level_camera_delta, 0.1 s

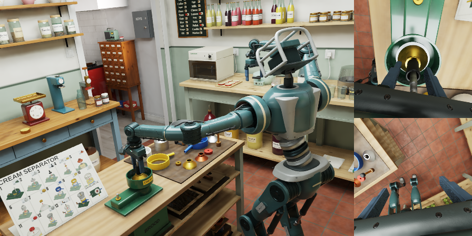R 454 472 1895, 0 100 0, 87 0 49, 110. L -261 728 1299, 0 100 1, -66 -1 75, 50. Base. Camera 870, -3 35 94, 100 10 0

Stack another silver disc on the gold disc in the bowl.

R500500500 L512462515500499499500 B500500500
